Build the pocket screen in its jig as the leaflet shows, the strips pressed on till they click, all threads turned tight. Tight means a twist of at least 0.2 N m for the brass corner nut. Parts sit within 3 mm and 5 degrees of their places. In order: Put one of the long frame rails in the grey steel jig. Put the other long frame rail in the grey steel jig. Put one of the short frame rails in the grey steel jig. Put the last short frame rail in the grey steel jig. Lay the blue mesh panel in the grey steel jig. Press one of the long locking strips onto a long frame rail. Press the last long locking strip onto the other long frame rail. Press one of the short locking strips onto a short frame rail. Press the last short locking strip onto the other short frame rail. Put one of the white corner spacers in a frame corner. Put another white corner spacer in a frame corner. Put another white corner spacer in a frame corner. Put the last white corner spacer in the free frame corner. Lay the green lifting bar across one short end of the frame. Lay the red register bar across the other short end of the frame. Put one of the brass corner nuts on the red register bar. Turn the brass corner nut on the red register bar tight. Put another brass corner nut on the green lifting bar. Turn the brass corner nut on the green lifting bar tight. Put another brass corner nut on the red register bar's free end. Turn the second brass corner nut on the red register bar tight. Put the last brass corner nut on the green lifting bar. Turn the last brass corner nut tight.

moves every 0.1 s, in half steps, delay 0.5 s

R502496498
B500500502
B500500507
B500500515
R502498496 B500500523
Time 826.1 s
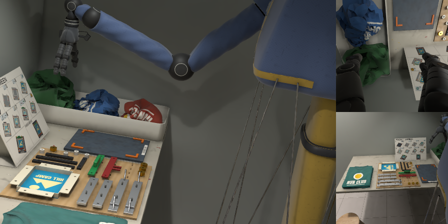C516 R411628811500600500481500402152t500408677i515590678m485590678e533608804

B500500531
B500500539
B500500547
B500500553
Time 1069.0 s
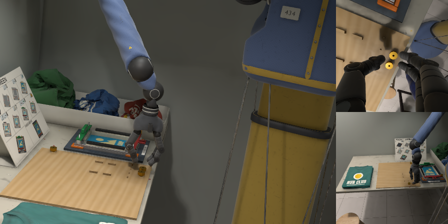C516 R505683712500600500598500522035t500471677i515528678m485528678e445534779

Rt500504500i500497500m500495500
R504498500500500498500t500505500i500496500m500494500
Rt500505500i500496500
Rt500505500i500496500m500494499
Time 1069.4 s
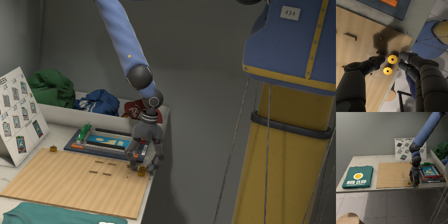C516 R505689712500600500598500522035t500471677i515528678m485528678e446537778

R502496502t500505500i500496500m500494499
Rt500505500i500496500m500494500
Rt500505500i500496500
Rt500501500i500496500m500496500
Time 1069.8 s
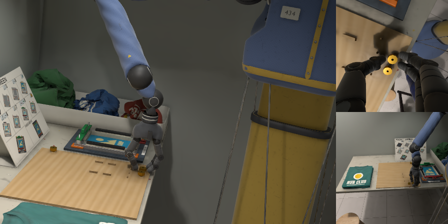C516 R506688712500600500598500522028t500474677i515525678m485524678e446537778

Ri500496500m500501500
Rt500504499i500499500m500497499
Rt500509497i500497499m500494498
Rt500510496i500496498m500493497
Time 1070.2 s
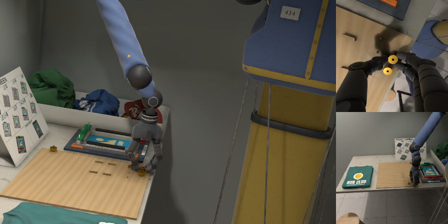C516 R506688712501600500598499522018t500479677i515521678m485518678e446536778

Ri500495498
Ri500494498m500492498
Rm500492498
Rt500508498i500493498
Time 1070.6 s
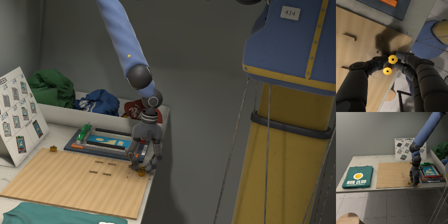C516 R506688712501600500598499522016t500480677i515519678m485518678e446536778

Rt500509497m500491497
R502494500
R502476502500498500500
R498454504500496498500
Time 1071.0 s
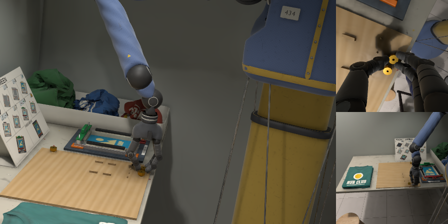C516 R506688712501600500598499522014t500482676i515519678m485517678e446536778

R489432517502488496500t500510496
R476420536502474496500t500511496i500493497m500491496
R458424561502456496500i500492497m500490496
R443438582500442498500
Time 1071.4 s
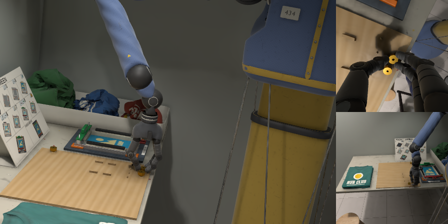C516 R506688712501600500598499522014t500481676i515519678m485517678e446535779

R434456593500434500500
R432470595500430500500
R430482597500428500500e532412562
R430488597500428500500
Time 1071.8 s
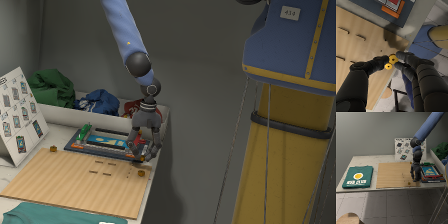C516 R502674717503600501594497535013t500482676i515519678m485517678e447520789

R428492599500428500500
R430494601500428500500
R428496601500426500500
R429496603500424500500
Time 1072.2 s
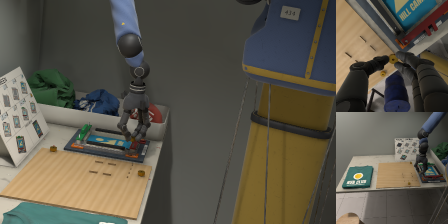C516 R488666736502600503567496574013t500482676i515518678m485517678e452499803

R429496603498424500500e521452519
R427496603498424500500e519460515
R428498601500426502500e510470503
R434500595500430502500e504480496
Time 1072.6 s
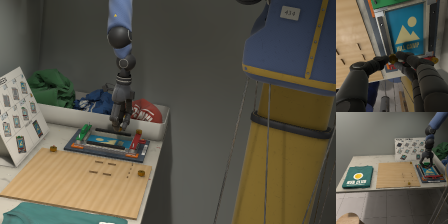C516 R473665757501600504521496598013t500482676i515518678m485517678e458484810

R445506580500440500500e498494494
R454516565500452500500e491510491
R473524542500470502500e487526491
R489530519500486502500
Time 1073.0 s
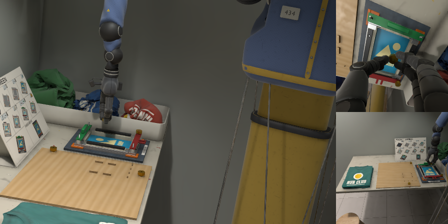C516 R457665778500600503467497595013t500482676i515518678m485517678e462475813

R498522504
hold
hold
hold
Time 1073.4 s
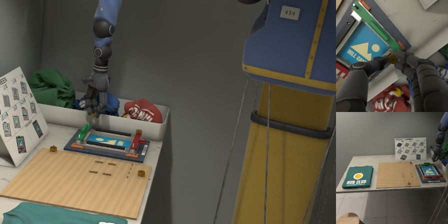C516 R446668794498600503433497574013t500482676i515518678m485517678e461475812

hold
R500500498
R498502494
R495504492
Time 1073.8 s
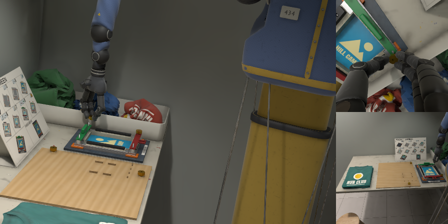C516 R445672795498600503431497572013t500482676i515518678m485517678e460477811

R495504492
R495504492
R498504494
R500506498
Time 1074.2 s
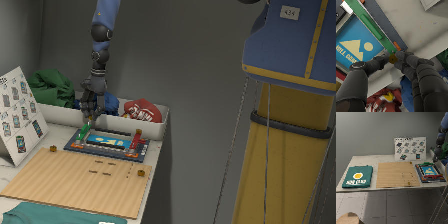C516 R444672795498600503431496572013t500482676i515518678m485517678e460478811

R502508502
R502508502
R502496500
hold
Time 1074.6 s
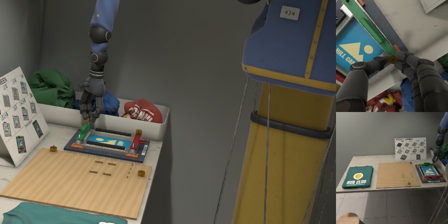C516 R443674793498600502431497572013t500482676i515518678m485517678e459480810

hold
hold
hold
hold
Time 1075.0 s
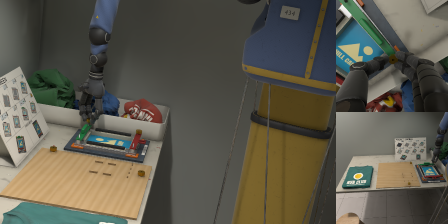C516 R443675793498600503431496572013t500482676i515518677m485516678e458480810

R502496502
R502494502
hold
R502496500
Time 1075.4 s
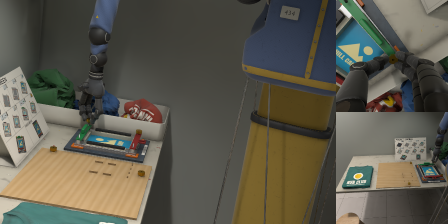C516 R443675793498600503431497572013t500482676i515518677m485516678e458480810

R502500500
R502504500
R502508500
R502508500
R502508500
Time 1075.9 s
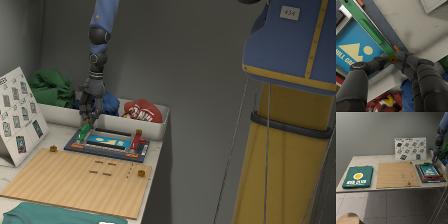C516 R443674793498600503431497572013t500482676i515518677m485516678e459480810

R502510500
hold
R504502500
R502496500
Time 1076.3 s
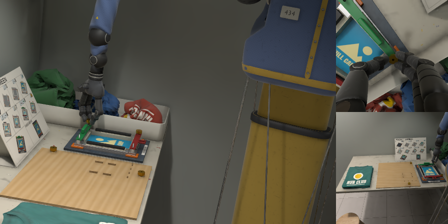C516 R443676793498600503431496572013t500482676i515518677m485516678e458482809

hold
hold
hold
hold
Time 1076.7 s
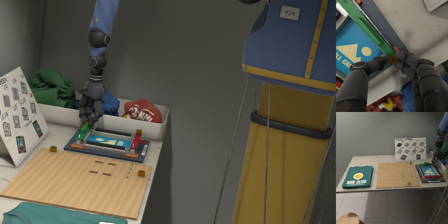C516 R443678794498600503431496572013t500482676i515518677m485516678e457483809

hold
R502496498498540498500
R500496498494582496500
R500496498494600498500
R500496500498600500500e505512514
R500496500500602500500
